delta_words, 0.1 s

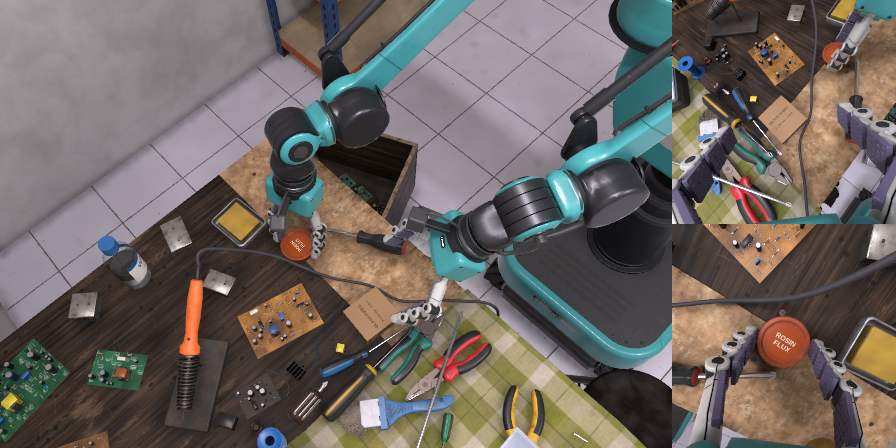R -143 966 478, -9 98 -18, -89 0 47, 65. L 20 860 353, -64 77 -3, -5 0 100, 116. Camera 987, -7 88 47, 100 8 0

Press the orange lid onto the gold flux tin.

R left 1 up 18 away 3 close 15 L right 0 tipaway 0 close 1
